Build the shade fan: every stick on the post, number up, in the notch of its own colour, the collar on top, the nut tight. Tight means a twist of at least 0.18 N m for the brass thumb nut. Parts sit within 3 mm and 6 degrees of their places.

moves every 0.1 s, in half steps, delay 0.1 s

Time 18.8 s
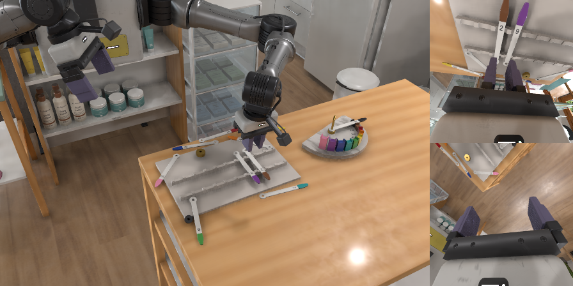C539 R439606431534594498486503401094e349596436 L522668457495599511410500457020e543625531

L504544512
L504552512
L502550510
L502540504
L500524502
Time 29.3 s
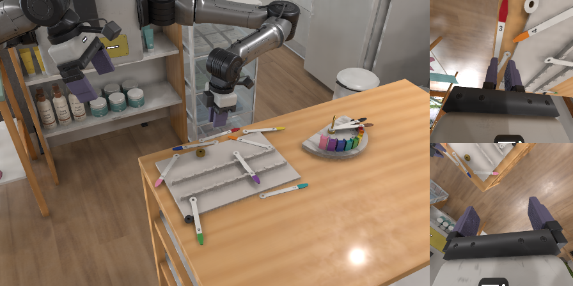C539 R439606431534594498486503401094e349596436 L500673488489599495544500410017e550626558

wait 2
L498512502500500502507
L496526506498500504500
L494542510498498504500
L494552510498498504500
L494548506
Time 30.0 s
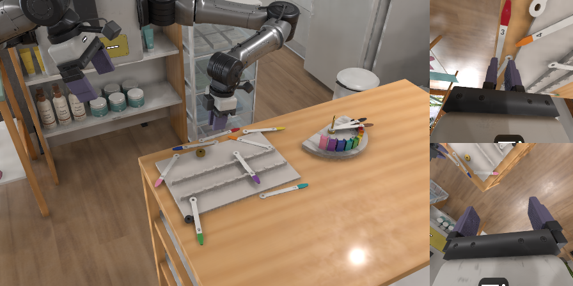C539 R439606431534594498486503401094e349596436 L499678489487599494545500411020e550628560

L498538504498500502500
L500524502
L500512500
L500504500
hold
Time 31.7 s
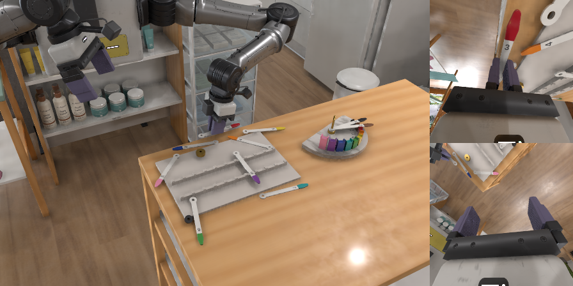C539 R439606431534594498486503401094e349596436 L499680490486599493545500411011e550630562

L500468500
L500484500
hold
hold
L518498499500504498500
L540494499498508498500
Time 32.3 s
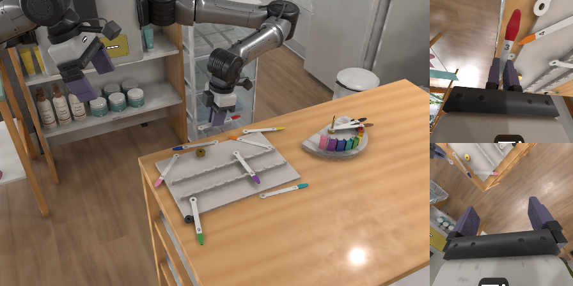C539 R439606431534594498486503401094e349596436 L499675490486599493545500411011e550627562

L576490498496512494500
L604486497494516488500
L626484496491518480500
L632484496489520474500
L634484496493522474500
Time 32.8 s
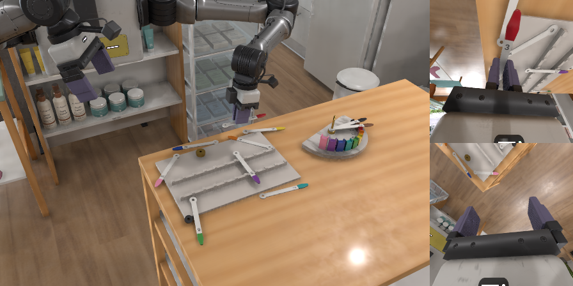C539 R439606431534594498486503401094e349596436 L516672489491599490535494407011e551624571

L634482496497522476500
L634482496502522486500e500488508
L632484498508522496500e502488494
L630484498512524508500
L624484498515524518500
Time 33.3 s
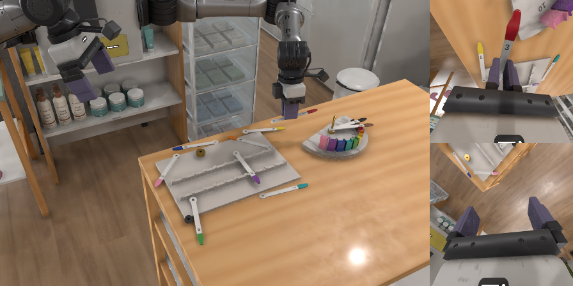C539 R439606431534594498486503401094e349596436 L555667489505599489513488402011e551621576

L618484498513522522500
L612484499511520522500
L604488499509520518500
L596494497506518514500
L568502498504514506500
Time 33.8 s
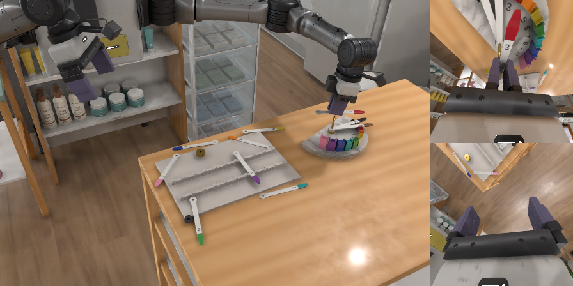C539 R439606431534594498486503401094e349596436 L586663489486599500494499400011e551622559

L538512499502508502500
L516518500
L504516498
L500510498
L500506498
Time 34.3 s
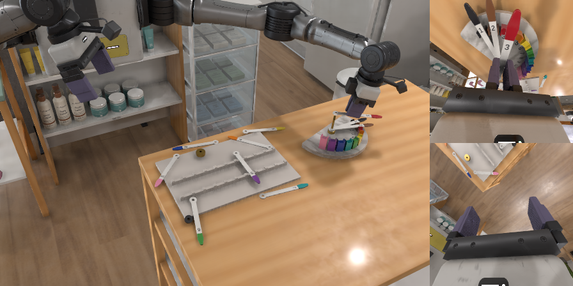C539 R439606431534594498486503401094e349596436 L596666488483598502487500401011e549622548

hold
hold
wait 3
L500502502
L500504502498500498500
L500506502494500494500
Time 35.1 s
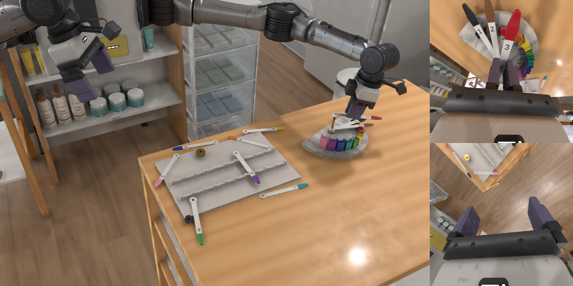C539 R439606431534594498486503401094e349596436 L596667488483598502487500401011e549623548

L498506502490500490500
L498510502488500486500
L498514502486502484500
L498514500
L500514498
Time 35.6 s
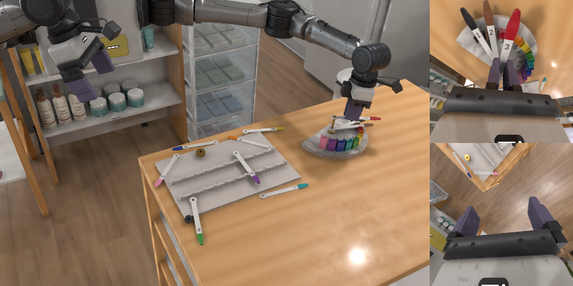C539 R439606431534594498486503401094e349596436 L595669489492599494486493401011e550624557

L500512498502500502500
L500508498504498502500
hold
hold
hold
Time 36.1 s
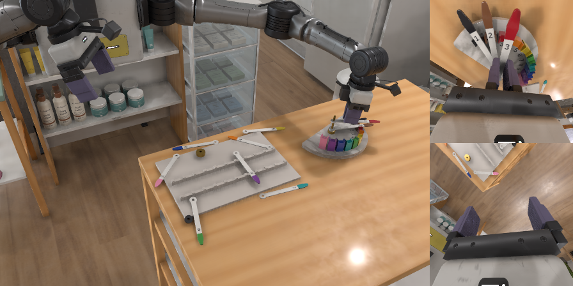C539 R439606431534594498486503401094e349596436 L595672489492600494487493401011e550625557

L500502500502500502500
L500508500504500504500
L500516500506500504500
L500522500508500504500
L500524500508500506500
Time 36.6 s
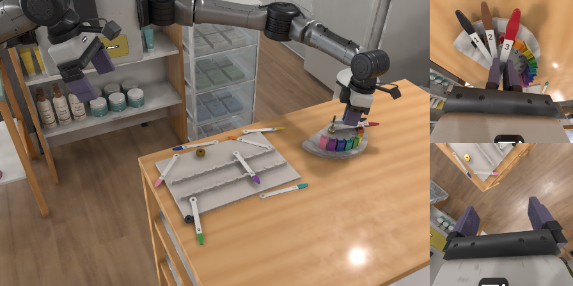C539 R439606431534594498486503401094e349596436 L595674488490599497487496401011e550625555

L500524500506500504500
L500520500504500502500
L500512500502500500515
L500504500500500500509e502496496
L500502500e502494498
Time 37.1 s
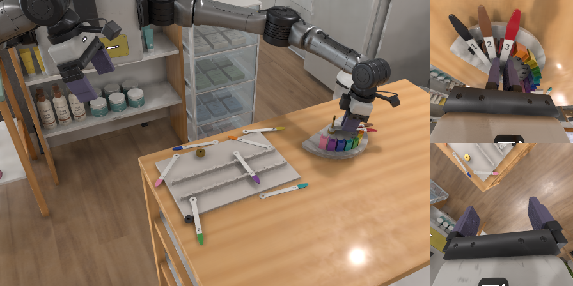C539 R439606431534594498486503401094e349596436 L595678488488599502487500401011e549627551

hold
hold
L500500500
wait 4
L500492500
L500482500
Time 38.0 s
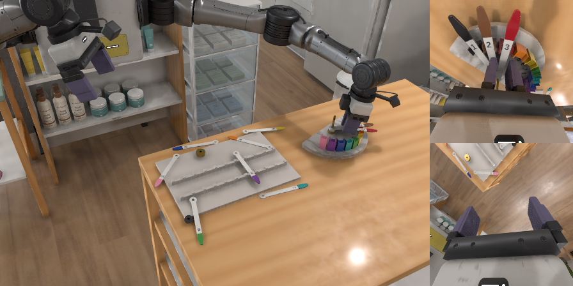C539 R439606431534594498486503401094e349596436 L595678488488599501487500401020e549627551

L498466500500502500500
L494454498500508500500
L484450496496526498500
L470454495492548494500
L456468493490570488500
